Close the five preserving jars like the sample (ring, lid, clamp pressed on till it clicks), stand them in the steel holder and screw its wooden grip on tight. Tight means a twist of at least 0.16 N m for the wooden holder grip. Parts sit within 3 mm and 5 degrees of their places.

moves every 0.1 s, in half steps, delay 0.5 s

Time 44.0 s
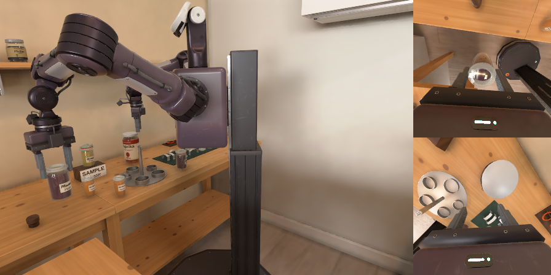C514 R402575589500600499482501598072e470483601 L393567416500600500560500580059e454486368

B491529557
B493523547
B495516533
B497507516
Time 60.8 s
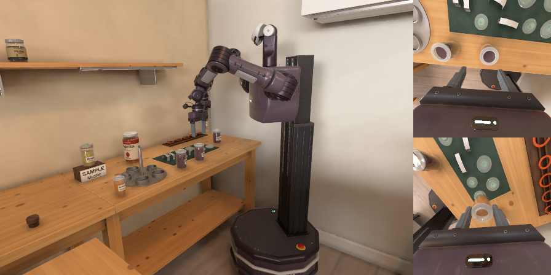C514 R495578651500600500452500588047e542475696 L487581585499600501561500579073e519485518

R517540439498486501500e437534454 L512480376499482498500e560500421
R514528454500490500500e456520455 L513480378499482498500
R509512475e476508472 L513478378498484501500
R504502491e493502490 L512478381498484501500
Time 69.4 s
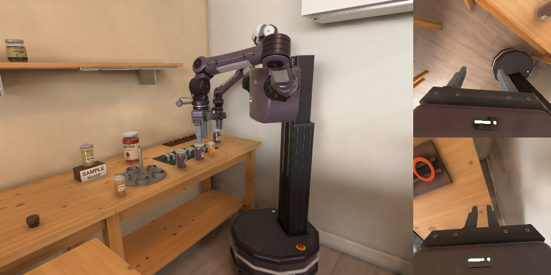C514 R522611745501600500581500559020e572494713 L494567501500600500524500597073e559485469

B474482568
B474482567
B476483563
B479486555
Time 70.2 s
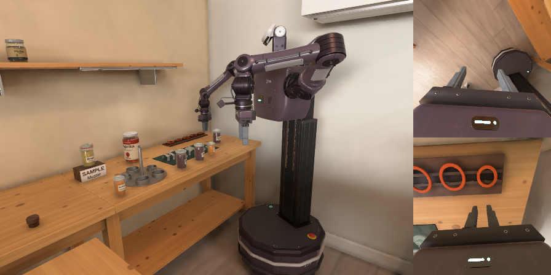C514 R490611730501600500558500581020e548494715 L542567490500600500492500600073e614485480

hold
hold
hold
hold
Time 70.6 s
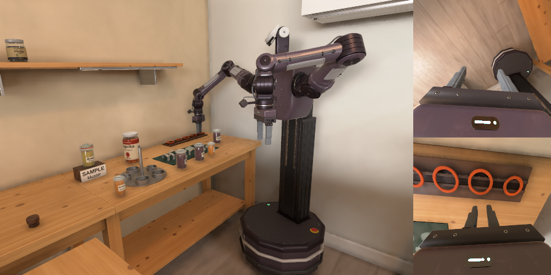C514 R482611724501600500551500586020e541494715 L556567490500600500483500599073e628485486

hold
hold
R505498518500504500500
R509498537500508500500
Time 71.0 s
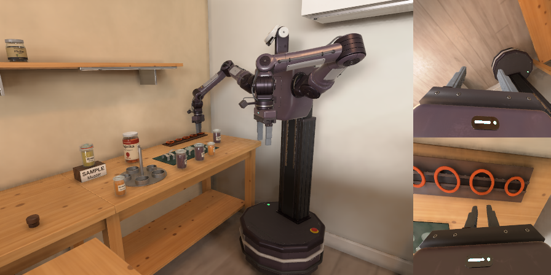C514 R482611724501600500551500586020e541494715 L555567490500600500483500599073e628485486

R514496555500510500500
R515496567500514502500
R515496575500516502500
R515498571500514500500
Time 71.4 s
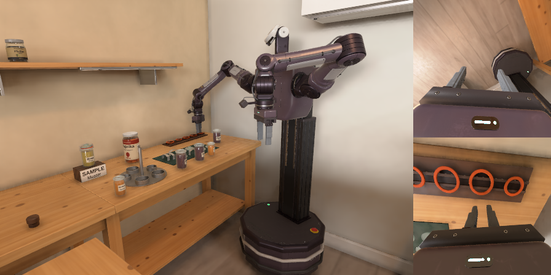C514 R482611725501600500552500586020e541494715 L555567490500600500483500599073e628485486

R512498559500512500500
R511498545502508500500
R508496524502504502500
hold
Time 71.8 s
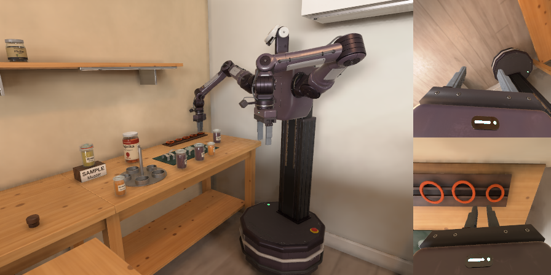C514 R485610740500600500560500580020e542495715 L555567490500600500483500599073e628485486

R502496500500500500500
hold
hold
hold
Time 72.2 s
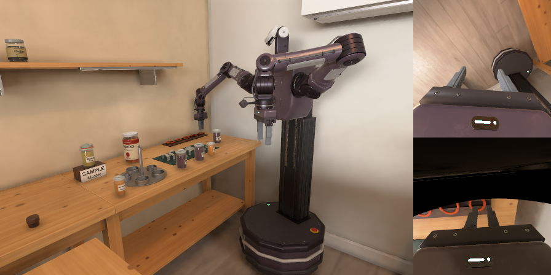C514 R487611750500600500565500576020e541496715 L555567490500600500483500599073e628485486

hold
R502514500
R500530500
R500532500
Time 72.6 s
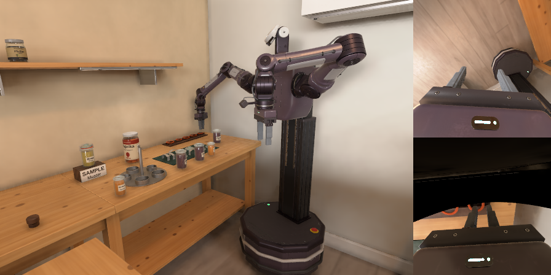C514 R487610750500600500565500576020e541497715 L555567490500600500483500599073e628485486

R502524500500502502500
R502516500
R502510500
R502504500
hold
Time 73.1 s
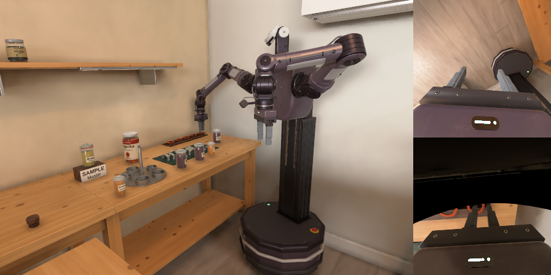C514 R486615750500600500565500576020e539500715 L555567490500600500483500599073e628485486

R502502500500500500480
hold
hold
hold
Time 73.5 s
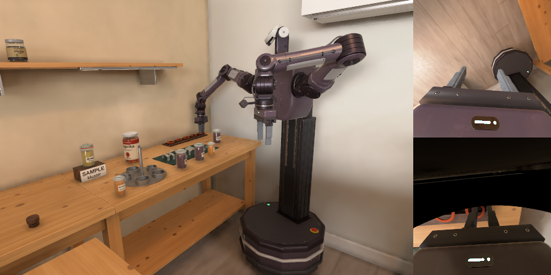C514 R486618750500600500566500575020e538501716 L555567490500600500483500599073e628485486

hold
hold
hold
hold
hold
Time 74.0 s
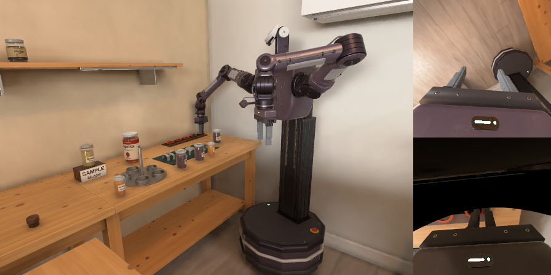C514 R486618750500600500566500575009e538502716 L555567490500600500483500599073e628485486

Re492494495
Re485490491
Re485488489
hold
R502498498e489488491
R502476498e493476490
R503456490500498500500
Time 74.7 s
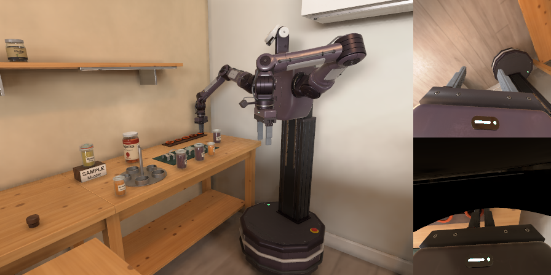C514 R486618750500600500566500575008e537500715 L555567490500600500483500599073e628484486

R509458451500484500500
R514474409500470500500
R514480385500464500500
R516482377500460500500
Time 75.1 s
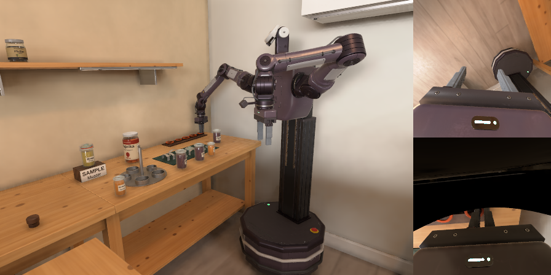C514 R486618750500600500566500576008e535497713 L555567490500600500483500599073e628484486

R515484375500458500500e509462481
R516484377498460500500e503468482
R518482376498460498500
R515482375500460500500
